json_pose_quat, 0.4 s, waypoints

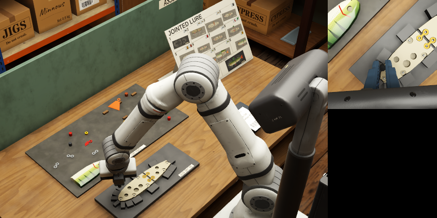R 479 170 74, 22 -19 -96, -64 -77 1, 10. Base. Camera -351 843 1312, 52 -55 -66, -73 -69 0
{"arm": {"position": [0.479, 0.170, 0.074], "rotation": [0.052, 0.931, -0.336, 0.135], "gripper": 0.010}, "base": [0.000, 0.000, 0.000]}

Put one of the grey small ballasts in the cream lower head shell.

{"arm": {"position": [0.453, 0.167, 0.060], "rotation": [0.054, 0.930, -0.337, 0.132], "gripper": 0.008}}
